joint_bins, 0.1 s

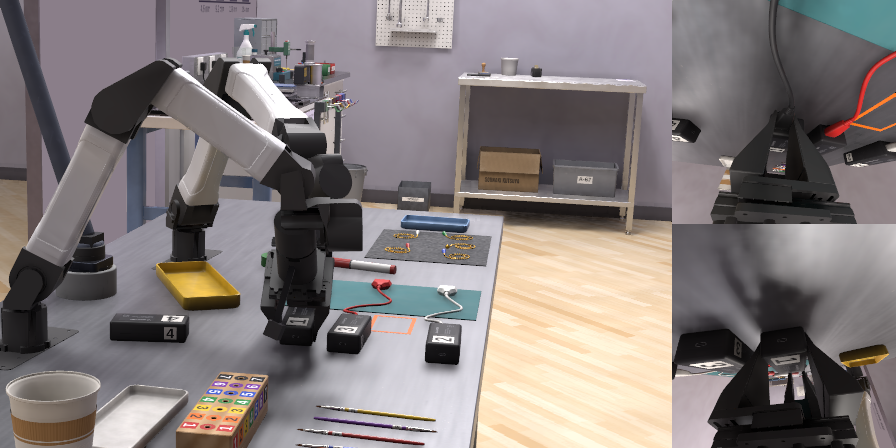R joints 15 26 98 53 55 -86, 412 -143 15, -11 57 -82, -98 -19 0, 48. L joints 44 35 79 46 77 -33, 387 -35 29, 8 -39 -92, 98 19 1, 19. Camera 860 -1656 484, -25 95 -19, 97 26 3

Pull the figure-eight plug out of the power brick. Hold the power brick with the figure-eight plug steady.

127 128 128 130 133 127 129 126 128 128 153 141 128 31
